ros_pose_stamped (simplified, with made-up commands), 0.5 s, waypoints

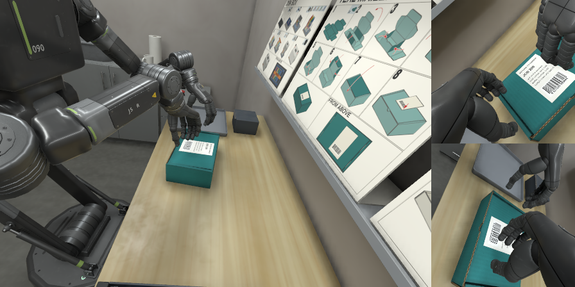R 449 -30 947, 11 -11 -99, 26 96 -8, 34, tips 15 23 124, 21 72 125, 4 72 125, -12 72 122, -28 75 109. L 481 125 944, -2 -14 -99, -94 33 -3, 55, tips 15 -13 125, 21 -81 125, 4 -84 126, -13 -81 122, -27 -82 109. Base. Camera 553 -571 1303, 1 84 -55, 99 7 13
right_pose: {position: {x: 0.4485, y: -0.0297, z: 0.9468}, orientation: {x: 0.130, y: 0.988, z: -0.047, w: 0.064}}
right_gripper: {position: 0.0342}
right_thumb: {thumb_x: 0.0150, thumb_y: 0.0225, thumb_z: 0.1242}
right_index: {index_x: 0.0207, index_y: 0.0720, index_z: 0.1252}
right_middle: {middle_x: 0.0040, middle_y: 0.0716, middle_z: 0.1251}
right_ring: {ring_x: -0.0123, ring_y: 0.0718, ring_z: 0.1215}
right_little: {little_x: -0.0281, little_y: 0.0745, little_z: 0.1094}
left_pose: {position: {x: 0.4809, y: 0.1247, z: 0.9438}, orientation: {x: 0.576, y: -0.814, z: 0.053, w: 0.049}}
left_gripper: {position: 0.0549}
left_thumb: {thumb_x: 0.0148, thumb_y: -0.0128, thumb_z: 0.1246}
left_index: {index_x: 0.0209, index_y: -0.0810, index_z: 0.1253}
left_middle: {middle_x: 0.0038, middle_y: -0.0845, middle_z: 0.1257}
left_ring: {ring_x: -0.0126, ring_y: -0.0812, ring_z: 0.1217}
left_little: {little_x: -0.0271, little_y: -0.0824, little_z: 0.1094}
base: {forward: 0.0000, left: 0.0000, turn_left: 0.000}

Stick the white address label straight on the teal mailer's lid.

right_pose: {position: {x: 0.4424, y: -0.1173, z: 0.9833}, orientation: {x: 0.288, y: 0.957, z: 0.003, w: 0.039}}
right_gripper: {position: 0.0597}
right_thumb: {thumb_x: 0.0150, thumb_y: 0.0098, thumb_z: 0.1247}
right_index: {index_x: 0.0207, index_y: 0.0834, index_z: 0.1257}
right_middle: {middle_x: 0.0040, middle_y: 0.0846, middle_z: 0.1251}
right_ring: {ring_x: -0.0123, ring_y: 0.0848, ring_z: 0.1215}
right_little: {little_x: -0.0275, little_y: 0.0860, little_z: 0.1094}
left_pose: {position: {x: 0.4676, y: 0.1788, z: 0.9810}, orientation: {x: 0.544, y: -0.838, z: 0.043, w: 0.010}}
left_gripper: {position: 0.0593}
left_thumb: {thumb_x: 0.0149, thumb_y: -0.0089, thumb_z: 0.1245}
left_index: {index_x: 0.0209, index_y: -0.0841, index_z: 0.1253}
left_middle: {middle_x: 0.0040, middle_y: -0.0848, middle_z: 0.1252}
left_ring: {ring_x: -0.0126, ring_y: -0.0849, ring_z: 0.1217}
left_little: {little_x: -0.0276, little_y: -0.0870, little_z: 0.1093}
base: {forward: 0.0005, left: -0.0004, turn_left: 0.000}
